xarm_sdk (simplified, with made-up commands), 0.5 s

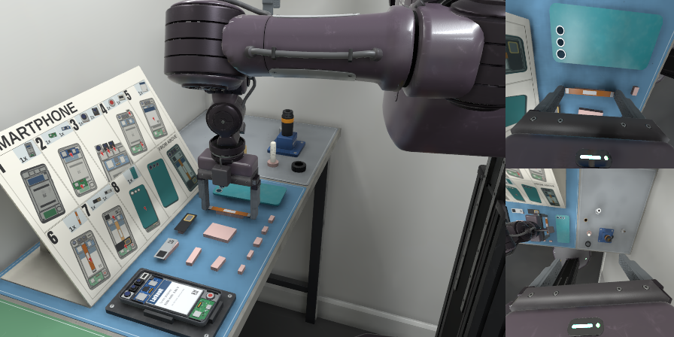R 364 -277 379, 0 0 -100, 0 -100 0, 110. L 416 -37 20, 0 0 -100, -99 16 0, 97. Base. Camera 234 730 548, 15 -86 -48, -99 -17 -1
right.set_servo_cartesian([364.5, -277.2, 378.5, -179.9, 0.1, 0.0])
right.set_gripper_position(850)
left.set_servo_cartesian([416.2, -37.5, 20.2, -179.9, 0.0, -99.2])
left.set_gripper_position(750)
base.move(0.0, 0.0, 0.0)

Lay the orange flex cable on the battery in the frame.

right.set_servo_cartesian([364.4, -277.3, 378.5, -179.9, 0.2, 0.0])
left.set_servo_cartesian([416.1, -36.6, 27.4, -179.9, 0.0, -99.2])
left.set_gripper_position(692)
